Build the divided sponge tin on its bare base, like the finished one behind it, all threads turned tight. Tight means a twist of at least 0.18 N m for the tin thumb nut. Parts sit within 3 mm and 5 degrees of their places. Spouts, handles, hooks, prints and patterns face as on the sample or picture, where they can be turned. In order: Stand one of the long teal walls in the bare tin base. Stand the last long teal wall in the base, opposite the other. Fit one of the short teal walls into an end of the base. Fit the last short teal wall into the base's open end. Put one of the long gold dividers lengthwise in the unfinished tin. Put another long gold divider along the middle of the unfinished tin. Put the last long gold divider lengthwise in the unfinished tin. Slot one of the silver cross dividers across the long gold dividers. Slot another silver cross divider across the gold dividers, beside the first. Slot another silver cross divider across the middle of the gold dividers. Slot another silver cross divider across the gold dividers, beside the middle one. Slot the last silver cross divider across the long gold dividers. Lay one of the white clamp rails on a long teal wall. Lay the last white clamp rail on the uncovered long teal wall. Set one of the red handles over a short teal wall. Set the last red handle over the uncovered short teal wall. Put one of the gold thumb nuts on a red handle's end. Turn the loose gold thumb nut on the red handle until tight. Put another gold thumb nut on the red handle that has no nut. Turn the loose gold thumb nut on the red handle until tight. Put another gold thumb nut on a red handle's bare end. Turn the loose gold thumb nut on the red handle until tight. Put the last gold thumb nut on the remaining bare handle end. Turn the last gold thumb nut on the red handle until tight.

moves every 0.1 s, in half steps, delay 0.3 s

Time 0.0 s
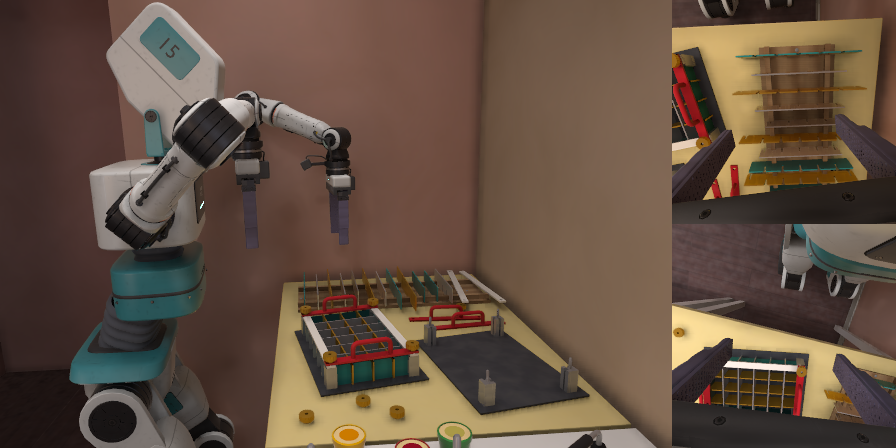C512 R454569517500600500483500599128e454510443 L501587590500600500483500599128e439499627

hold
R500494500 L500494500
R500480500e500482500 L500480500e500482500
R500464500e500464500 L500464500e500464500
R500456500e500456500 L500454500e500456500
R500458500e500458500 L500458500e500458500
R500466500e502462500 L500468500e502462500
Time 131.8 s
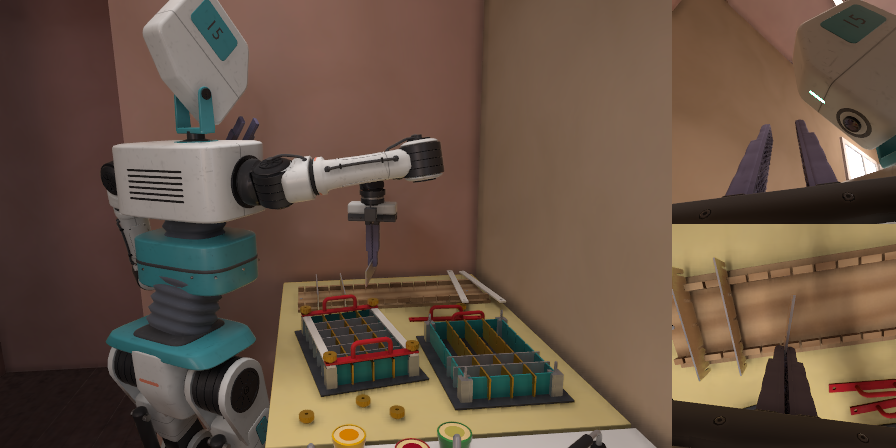C512 R527607584500600501596501471001e545530511 L445506585550426456424486437030e363612604

R557500408498532500500
R557500408498532500500
R557500408498534498500
R557500408498534498500e451544429
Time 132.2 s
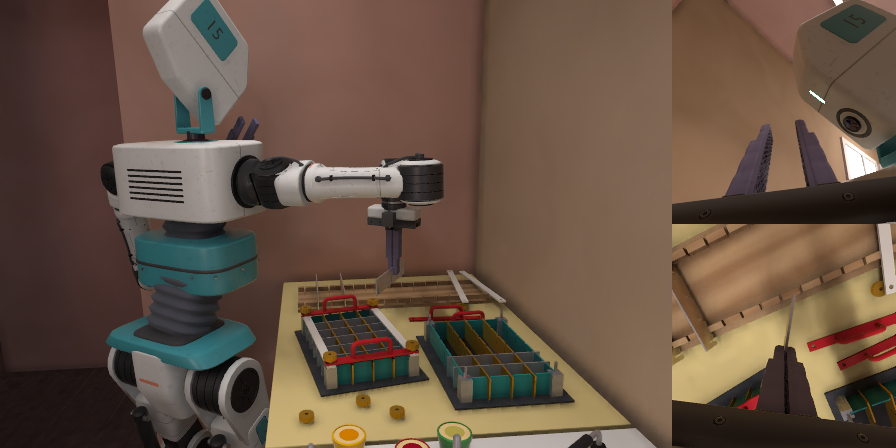C512 R539607564499600501585501448001e539539488 L445506585550426456424486437030e363612604

R557500408498534500500
R557502408498532500500
R558502406498532500500
R557500408498534500500e462524466
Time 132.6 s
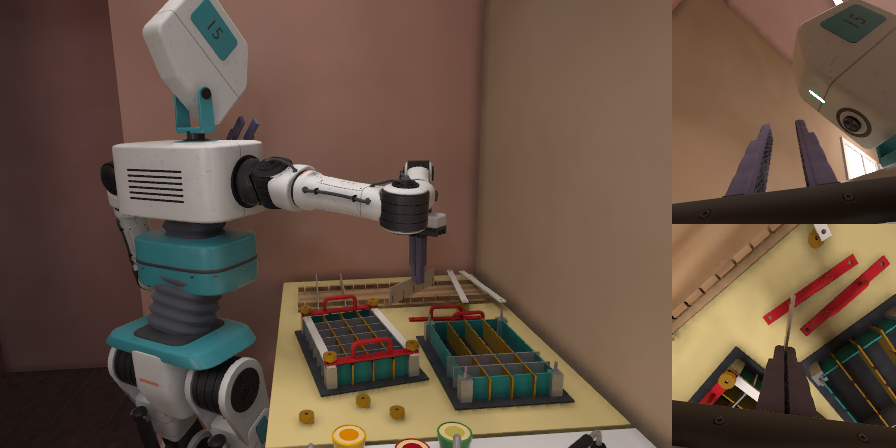C512 R552607543500600501569501428001e528548472 L445506585550426456424486436030e362612604

R557500408498534500500e467512471
R557502408498534500500e469498471
R556506407498532500500e476496479
R557510410498534498500e482502486
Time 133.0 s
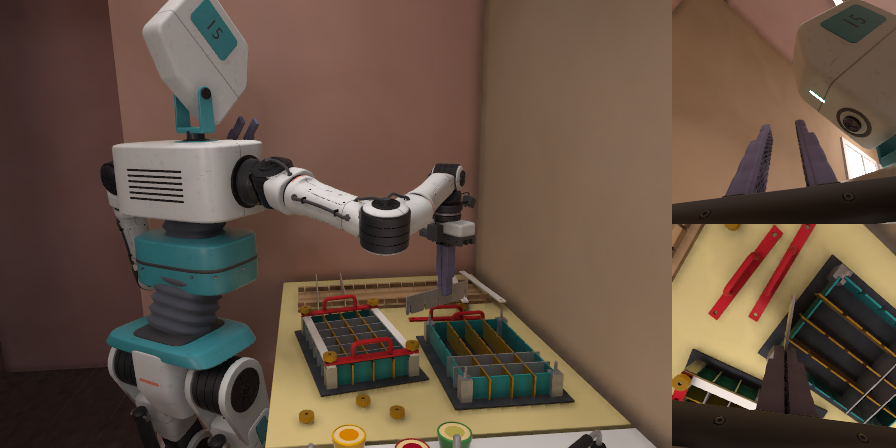C512 R566607520499600501546501411001e520552464 L445506585550426456424486437030e362612604

R554518417498534498500e487506491
R548526426500532498500
R533532449498528500500
R518532473498524500500
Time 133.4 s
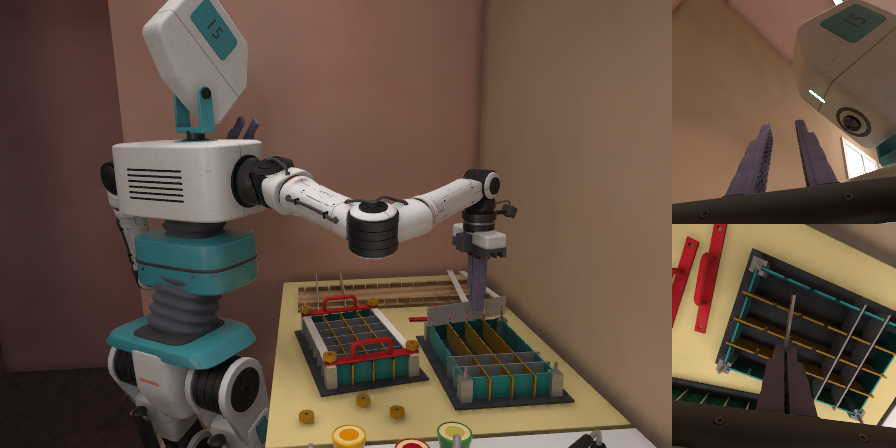C512 R578610501500600501522501402001e515553460 L445506585550426456424486436030e362612604

R508520491498514498500
hold
R500500500
R500500500500500500500
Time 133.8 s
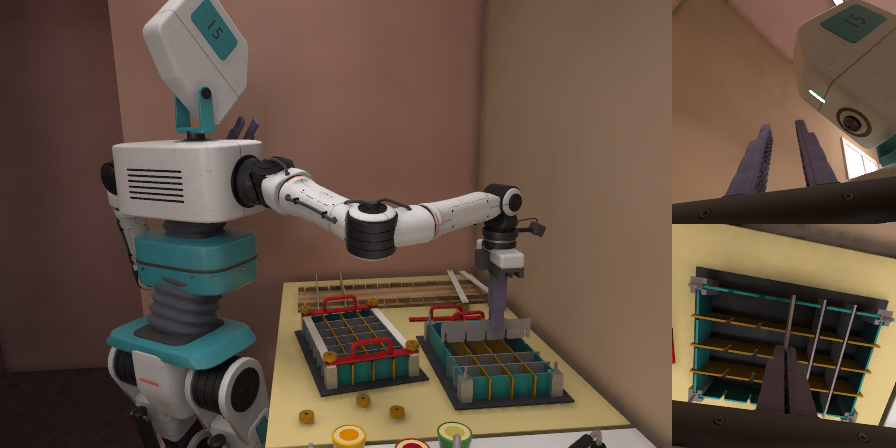C512 R581616495500600500508500400001e515553460 L445506585550426456424486436030e362612604

hold
R498502502
R498504502
R500508500
R500510500
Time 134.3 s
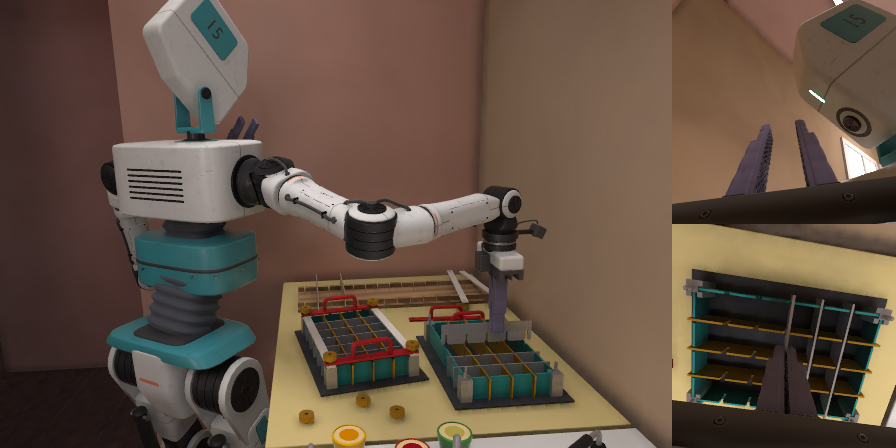C512 R581616496500600500508500400001e515553460 L445506585550426456424486436030e362612604

R500510500
R500510500
R500510500
R500510500
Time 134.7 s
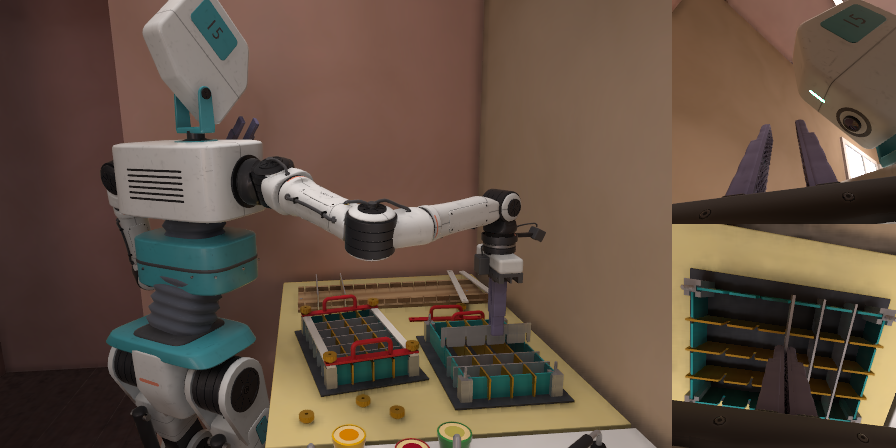C512 R581618496500600500508500400001e515553460 L445506585550426456424486436030e362612604

R500510500
R500512500e500508502
R500512500
R500510500
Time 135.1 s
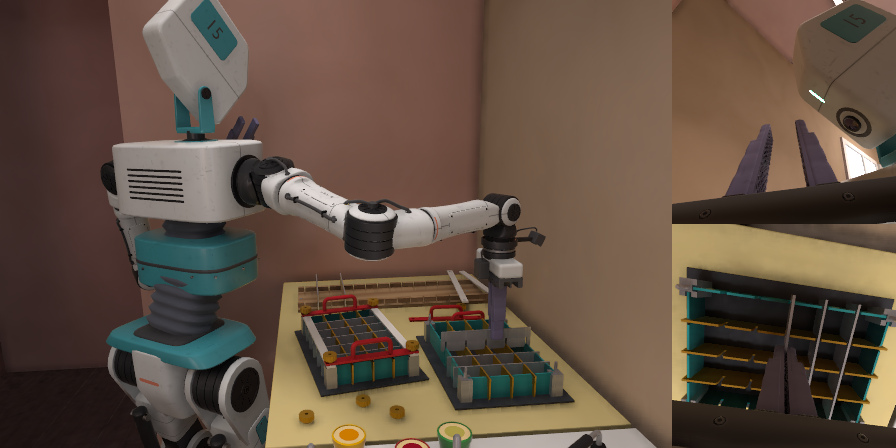C512 R581620496500600500508500400001e515553460 L445506585550425456424486437030e362612604

R500510500
R500510500
R500510500
R500510500
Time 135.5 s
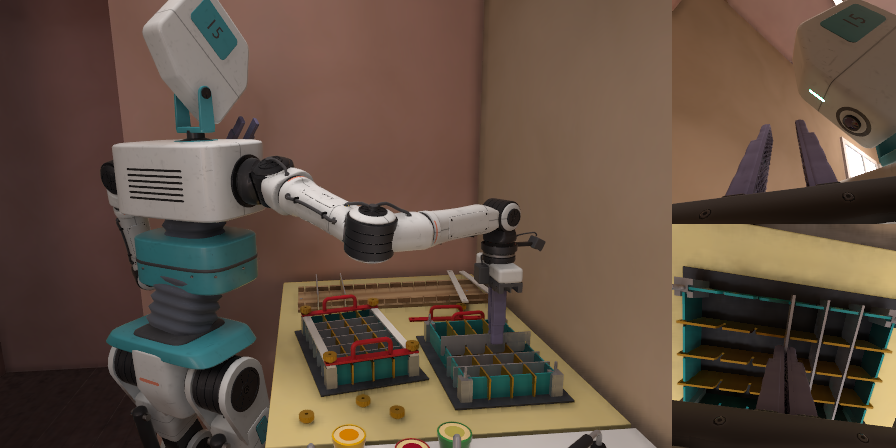C512 R581623496500600500508500400001e515554460 L445506585550426456424486436030e362612603

R500512500
R500512500
R500510500
R500510500
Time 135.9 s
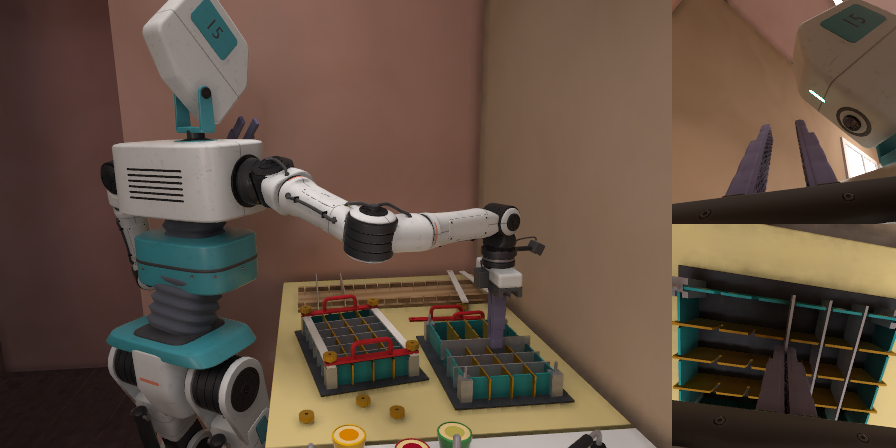C512 R581625496500600500508500400001e515554460 L445506585550426456424486436030e362612603

R500510500
R500510500
R500506500
hold
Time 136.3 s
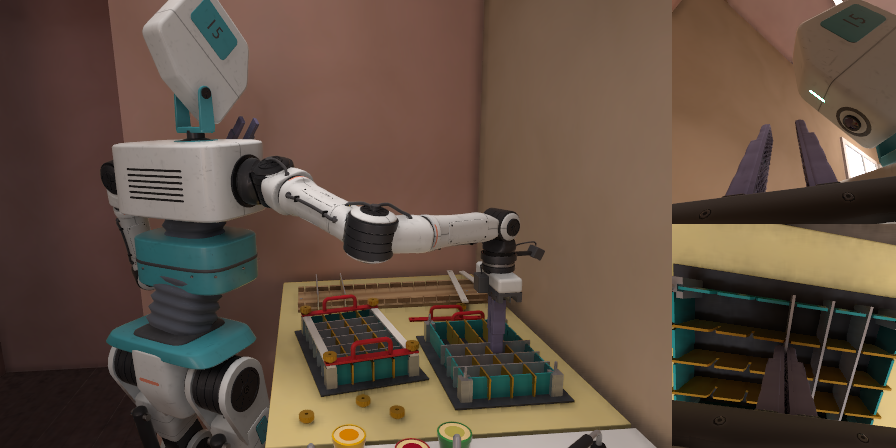C512 R581628496500600500508500400001e515554460 L445506585550426456424486436030e362612604

hold
R500502500500500500519
hold
hold
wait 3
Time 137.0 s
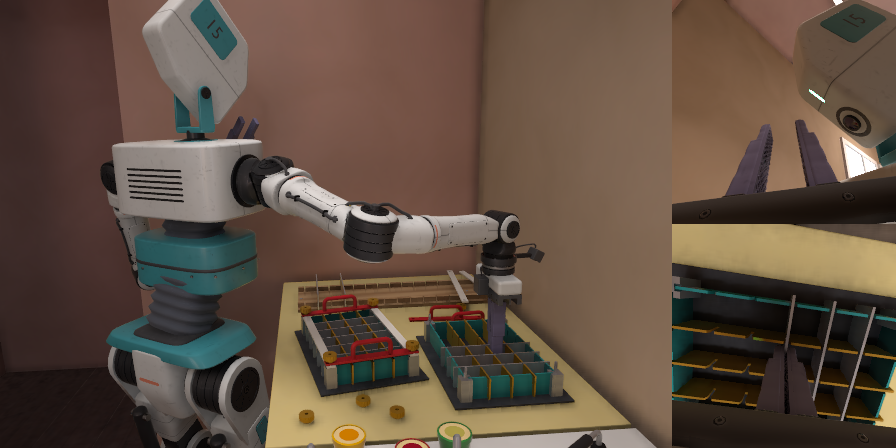C512 R581628496500600500508500400008e515554460 L445506585550425456424486436030e362612603

R500490500
R500470500e500504500
R492454511500494500500
R477444532500482500500
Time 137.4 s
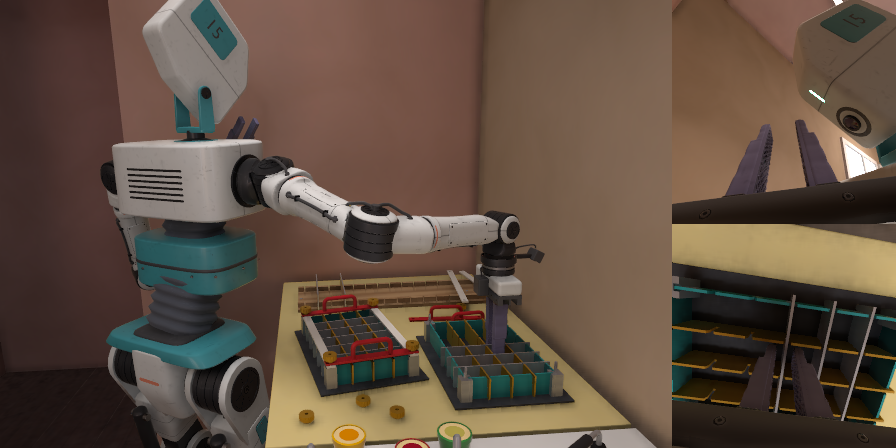C512 R581628496500600500508500400020e515554460 L445506585550426456424486437030e362612603

R461450553500472502500
R449466571500468502500e504498503
R441482580500468502500e507502506
R438490583500468500500e513496509
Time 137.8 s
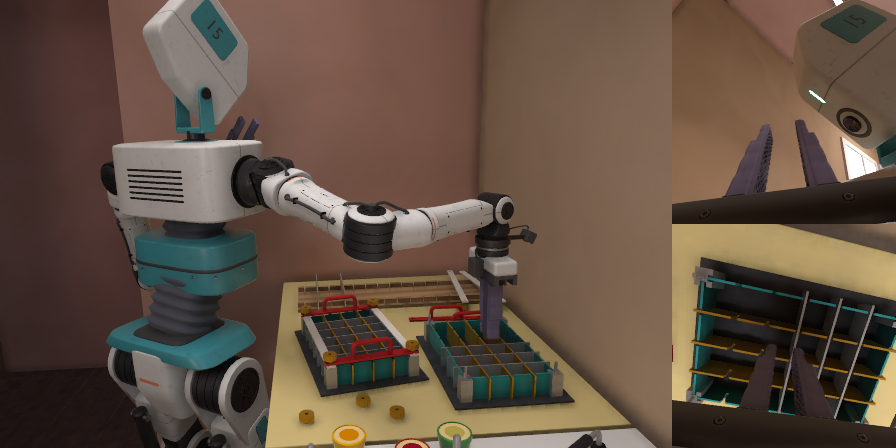C512 R576617502500600500520500402020e514553459 L445506585550425456424486437030e363612604

R438494585500468500500e516496511
R437496587502468502500
R438498585502468502500
R438500585502466502500
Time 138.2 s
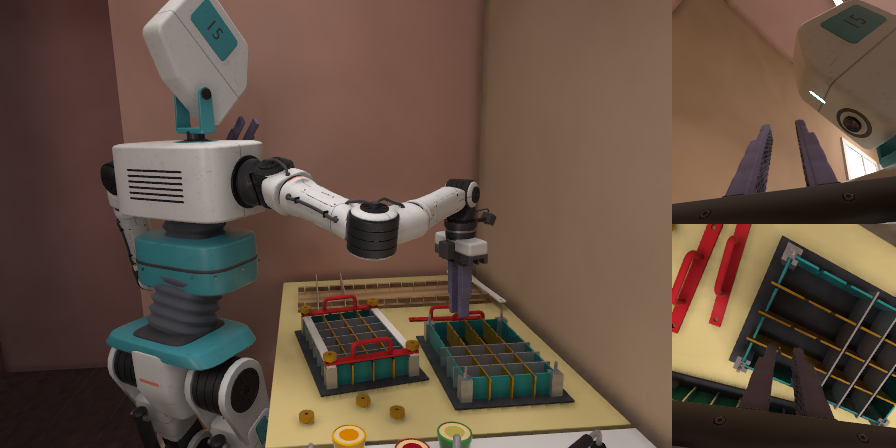C512 R563614520501600499543499410020e517553461 L445506585550425456424486437030e363612604

R440500586502466502500e541484537
R440500586502468500500e545484548
R438500585502468500500
R438500585502468500500
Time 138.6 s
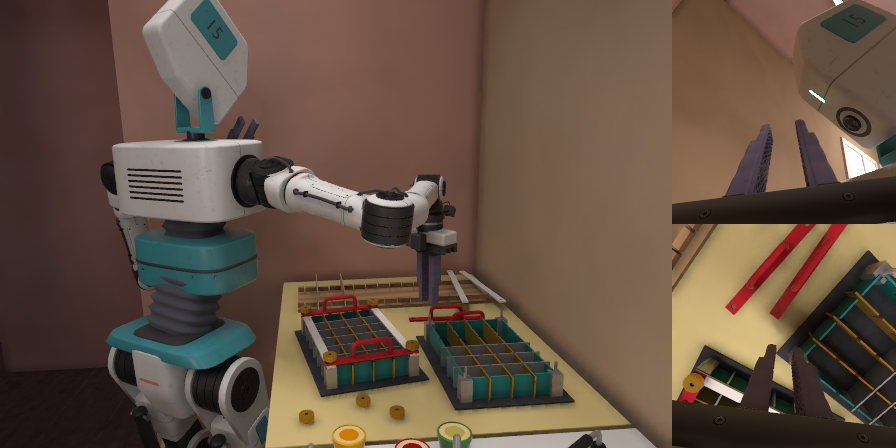C512 R550614539500600499564500424020e525548468 L445506585550425456424486436030e362612604

R438500585500468502500
R438500585500466502500
R438500585502466500500
R438500583502468500500
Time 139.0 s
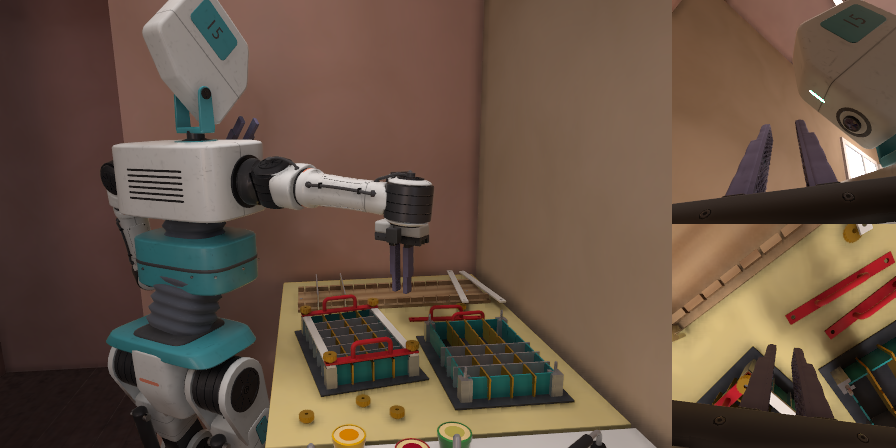C512 R536614557500600499581499441020e536541483 L445506585550425456424486436030e362612604

R440500586502468502500e527462608
R440500586502468502500e518464612
R440502586502468500500e508468614
R438504583502466500500
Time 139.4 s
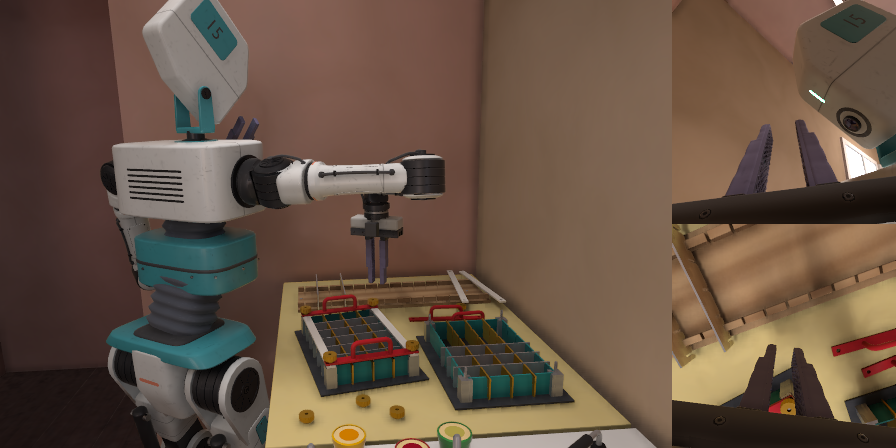C512 R522614576500600499593500464020e545533506 L445506585550425456424486436030e362612604

R441506582502466500500
R444510576502468500500
R455516560502472500500
R474522540502476502500
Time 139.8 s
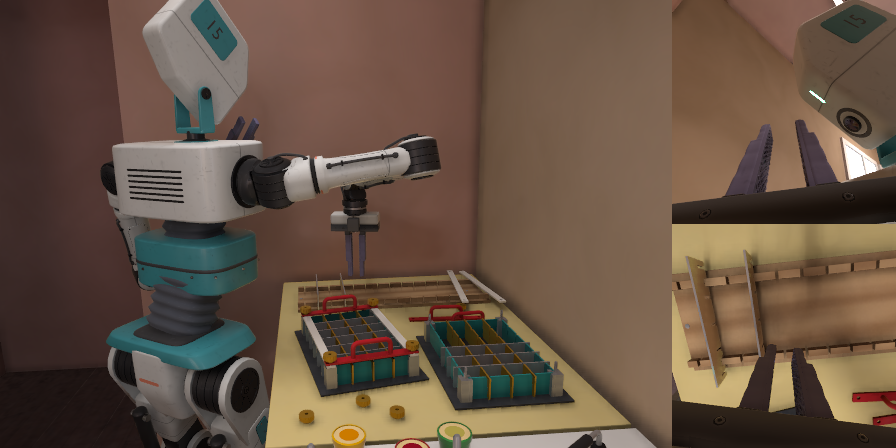C512 R509615594500600499599500488020e545528532 L445506585550425456424486437030e363612604

R488522518502484502500
R497512505
hold
hold
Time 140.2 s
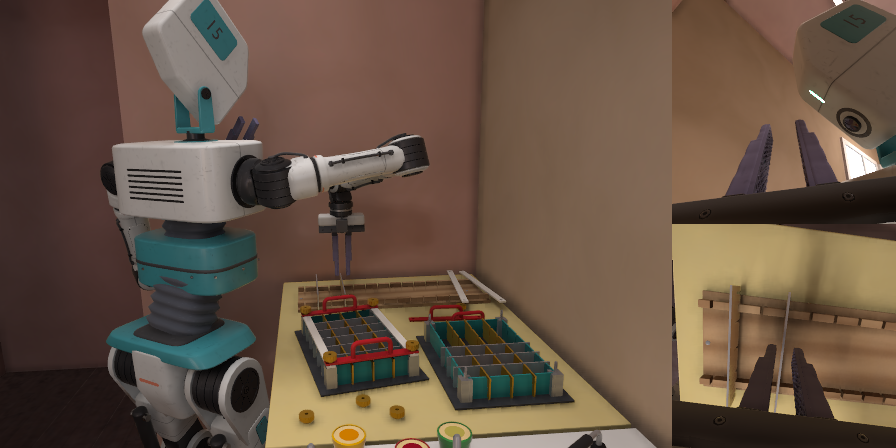C512 R502619604500600499600500506020e542529544 L445506585550425456424486436030e362612604

hold
R500510500500500498500
R500522500
R500530500
R500532498e498510508
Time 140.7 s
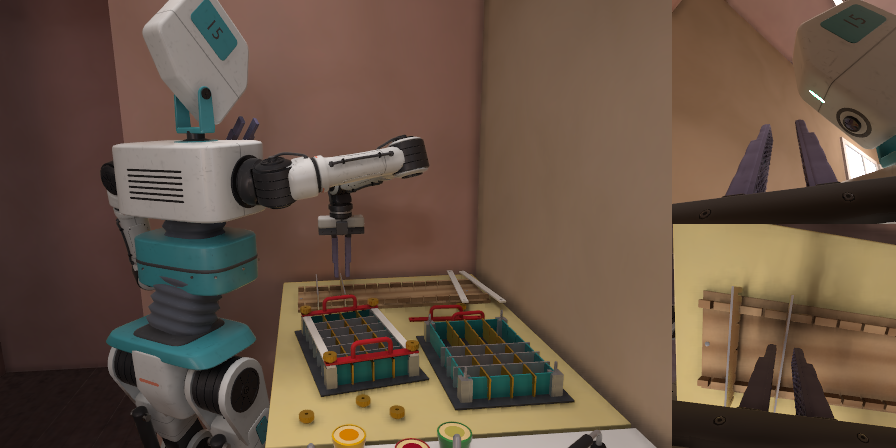C512 R502620604500600500600500507020e542530544 L445506585550426456424486436030e362612604

R500526500e499504506
R500516500
hold
R500502500
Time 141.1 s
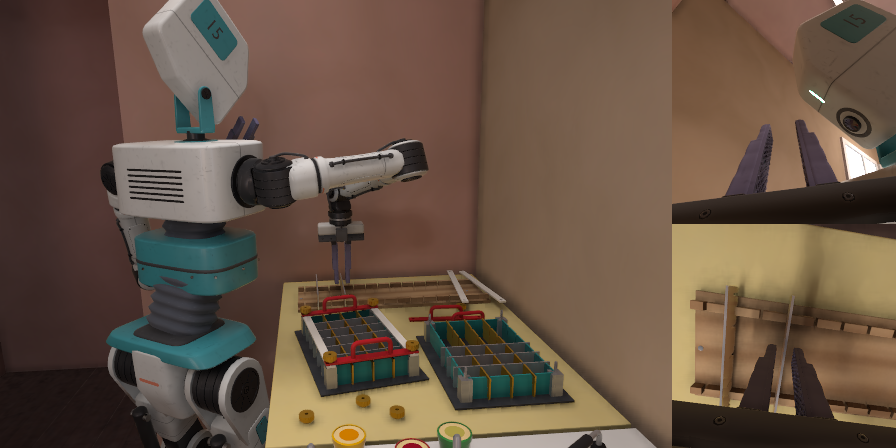C512 R502626604500600500600500506020e542532546 L445506585550426456424486436030e362612604

R500502500500500500480
hold
hold
hold
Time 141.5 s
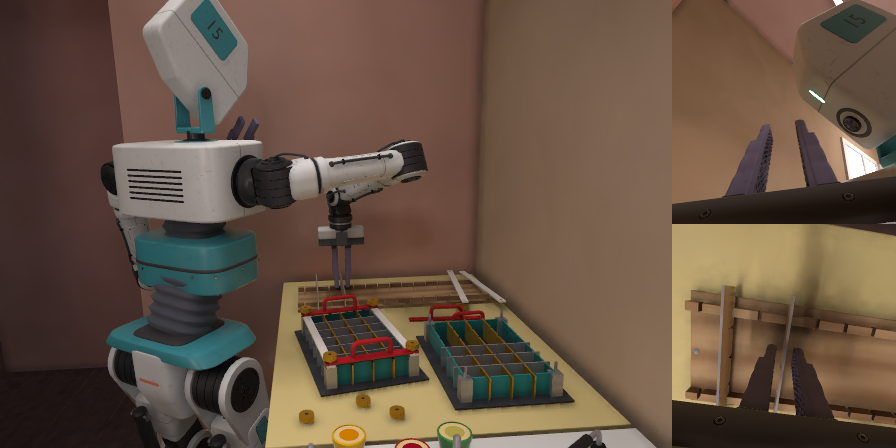C512 R502627604500600500600500506020e541532546 L445506585550426456424486437030e362612604

hold
hold
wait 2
R500480500
R500458498500502500500
